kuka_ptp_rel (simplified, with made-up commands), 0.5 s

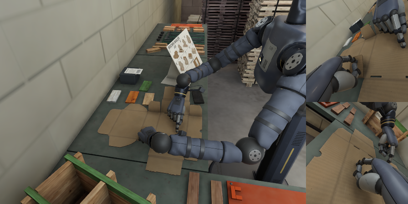R joints 44 11 -62 85 56 -59 -19, 485 107 826, 1 8 -100, 24 97 8, 0, tips 33 78 95, 29 108 122, 6 40 64, -10 38 59, -22 37 55. L joints 28 28 -5 71 76 -74 -66, 600 275 839, 16 -24 -96, -51 81 -29, 0, tips 32 -78 94, 29 -111 121, 5 -40 64, -10 -38 59, -22 -38 54. Torso joints 710. Base. Camera 453 913 1528, 16 -80 -58, -99 -17 -4

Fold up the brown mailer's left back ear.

R: PTP_REL {A1 0.07, A2 -0.12, A3 0.05, A4 -0.49, A5 0.26, A6 0.11, A7 -0.35}
R: SET_index({index_x 0.0, index_y 2.6, index_z -0.3})
L: PTP_REL {A1 0.14, A2 -1.16, A3 -2.01, A4 -2.29, A5 -2.39, A6 1.64, A7 -0.65}
L: SET_index({index_x -0.9, index_y 2.2, index_z 0.8})
